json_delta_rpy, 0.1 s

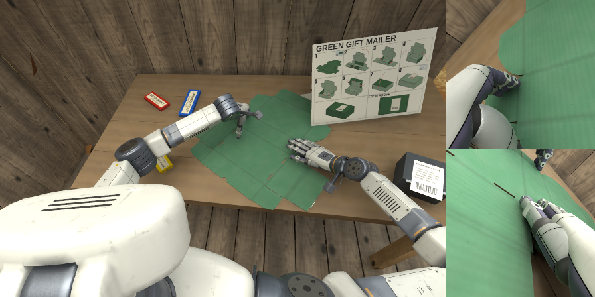R 554 -305 754, 22 21 -95, 66 69 30, 33, tips 56 104 74, 26 147 93, 4 157 97, -19 148 94, -40 123 85. L 697 -55 814, 3 0 -100, -98 20 -3, 96, tips 15 12 123, 21 -106 124, 3 -108 124, -12 -107 122, -28 -104 102. Base. Camera 44 -145 1533, 58 17 -80, 15 -98 -10

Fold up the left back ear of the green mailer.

{"right": {"position": {"x": -8.3, "y": 3.5, "z": 0.0}, "rotation": {"roll": -0.1, "pitch": -0.1, "yaw": -1.3}, "grip": 0.19, "index": {"index_x": 0.1, "index_y": -1.2, "index_z": 1.5}, "little": {"little_x": 1.5, "little_y": -2.7, "little_z": 2.8}}, "left": {"position": {"x": -2.4, "y": 0.0, "z": 0.1}, "rotation": {"roll": 0.2, "pitch": -0.2, "yaw": -1.5}, "middle": {"middle_x": 0.0, "middle_y": 1.0, "middle_z": 0.0}}, "base": {"forward": 0.4, "left": 0.0, "turn_left": 0.0}}
